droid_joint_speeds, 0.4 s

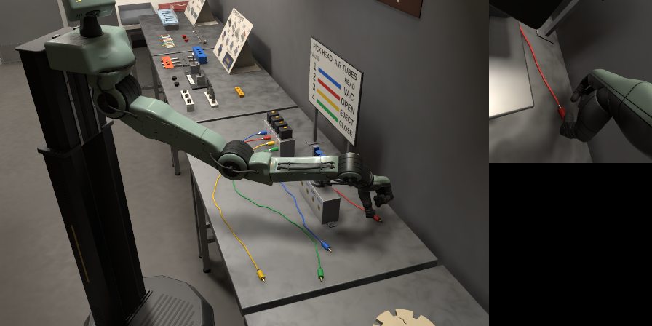R joints -8 57 42 32 -71 -79, 861 210 911, 32 -4 -95, 20 98 3, 15, tips 22 32 129, 23 81 131, 8 52 89, -14 48 79. Torso joints 584. Base. Camera 956 -1050 1862, -34 77 -53, 92 38 -4

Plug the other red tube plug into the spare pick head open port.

[0.00, 0.01, -0.06, 0.01, 0.04, -0.03, 0.87, 0.000, 0.000, 0.000, 0.000, 0.000, 0.000, 0.000, 0.000, 0.000, 0.000, 0.000, 0.000, 0.001, 0.000, 0.000, 0.000]
